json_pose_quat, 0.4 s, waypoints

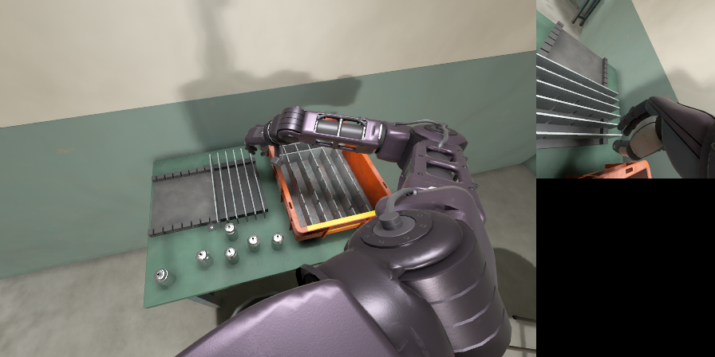R 492 -256 155, 17 -17 -97, 83 55 5, 14, tips 13 26 105, 20 53 105, 5 53 106, -8 34 56, -18 33 50. Base. Head -33 56. Camera 110 -42 659, 47 -30 -83, -55 -84 0
{"arm": {"position": [0.492, -0.256, 0.155], "rotation": [0.118, 0.474, 0.872, -0.034], "gripper": 0.014, "thumb": [0.013, 0.026, 0.105], "index": [0.020, 0.053, 0.105], "middle": [0.005, 0.053, 0.106], "ring": [-0.008, 0.034, 0.056], "little": [-0.018, 0.033, 0.050]}, "base": [0.000, 0.000, 0.000], "head": [-0.579, 0.976]}

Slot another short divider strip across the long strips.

{"arm": {"position": [0.503, -0.148, 0.133], "rotation": [0.107, 0.242, 0.964, -0.024], "index": [0.020, 0.053, 0.106], "middle": [0.006, 0.053, 0.105], "little": [-0.017, 0.033, 0.050]}, "head": [-0.576, 0.976]}
